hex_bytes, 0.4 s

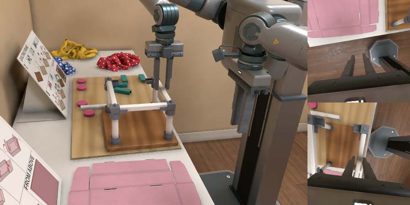R 48 459 1055, 0 100 0, 97 0 23, 30. L 247 419 722, 0 100 0, -20 0 98, 31. Base. Camera 640, 2 45 89, 100 -4 0

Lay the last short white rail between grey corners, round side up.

AFD44E7018077FC1B9C448018057FE800800800C25800800800
